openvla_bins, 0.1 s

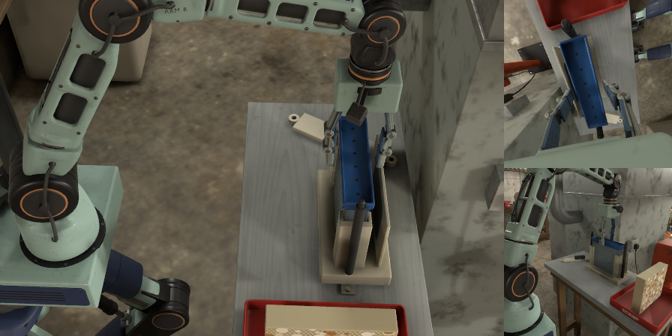R 175 -24 1131, 1 66 75, -100 -3 4, 70. Base. Camera 1032, 0 -67 -74

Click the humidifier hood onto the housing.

128 120 122 128 127 127 129 128 128 128
